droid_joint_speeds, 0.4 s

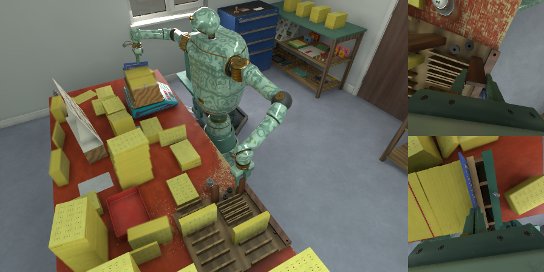R joints 121 114 -106 99 118 -112 36, 257 -647 292, 13 -3 -99, -25 -97 0, 2. L joints 83 86 -108 87 110 -71 -74, 346 577 137, 0 0 -100, -100 8 0, 41. Torso joints 387. Base. Camera 927 1085 1156, -43 -59 -68, -79 62 -4

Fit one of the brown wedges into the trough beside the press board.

[-0.13, -0.23, -0.09, -0.22, 0.14, -0.10, 0.07, 1.00, 0.16, 0.15, 0.20, 0.16, 0.12, -0.46, 0.18, 0.74, 0.001, 0.000, 0.000, 0.000]
